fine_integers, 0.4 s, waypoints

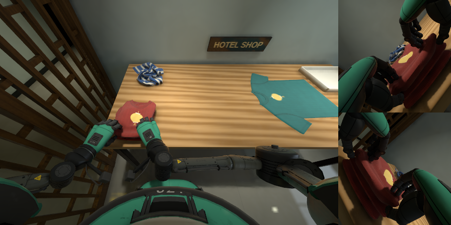R 355 103 866, 53 11 -84, 70 50 51, 31, tips 15 24 123, 21 70 125, 4 70 125, -13 70 121, -28 73 109. L 346 234 865, 55 0 -84, -78 37 -51, 31, tips 15 -24 124, 21 -70 125, 4 -70 125, -13 -71 122, -28 -73 109. Base. Head 0 48. Camera 117 0 1323, 60 0 -80, 0 -100 0
35478,10313,86596,12833,23273,5094,3115,1507,2390,12327,2098,7020,12487,441,6989,12514,-1260,7048,12147,-2795,7264,10931,34575,23383,86541,-14783,21723,-4445,3095,1516,-2379,12443,2094,-6973,12487,370,-6974,12498,-1275,-7062,12159,-2782,-7272,10908,0,0,0,5,8388

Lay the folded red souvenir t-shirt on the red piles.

35475,10296,86504,12836,23276,5086,3284,1508,2348,12449,2096,7123,12486,443,7065,12513,-1262,7232,12149,-2791,7342,10929,34582,23376,86539,-14783,21724,-4446,3560,1504,-2163,12441,2095,-7227,12488,369,-7226,12499,-1273,-7142,12156,-2777,-7373,10905,-7,3,3,-4,8383
